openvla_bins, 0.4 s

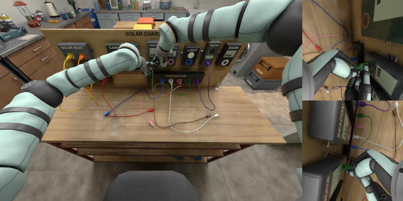R 14 -202 541, -62 -14 77, 48 70 52, 0, tips 12 32 104, 13 50 105, 5 38 53. L 14 -178 531, 70 -45 55, 17 -64 -75, 2, tips 14 -29 104, 14 -50 105, 6 -37 59. Base. Head 0 42. Camera 505, 0 -65 -76

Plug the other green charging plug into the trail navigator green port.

128 128 128 128 128 128 0 128 128 128 128 128 128 128 128 128 125 126 126 128 128 128 60 128 133 128 126 128 128 128 128 130 128 128 128 128 128
